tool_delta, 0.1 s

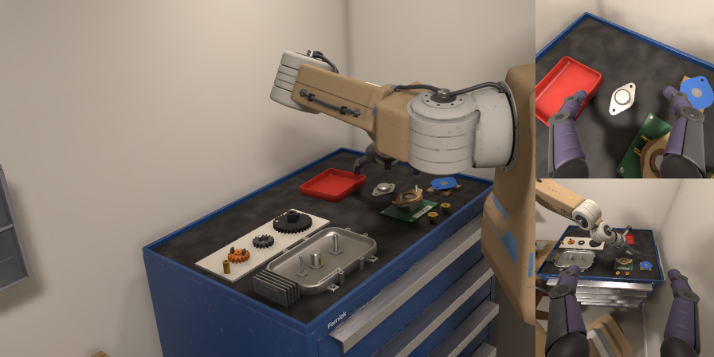R 436 310 1078, -64 50 59, 68 0 74, 126, tips 0 -74 146, 0 74 147. L 217 577 1343, 8 69 72, 99 3 -14, 115, tips 0 66 147, 0 -66 147. Base. Camera 634, -4 39 92, 100 10 0

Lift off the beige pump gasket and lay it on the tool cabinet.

R500500500 L500510474498475513485t500493499i500510499 B500500500
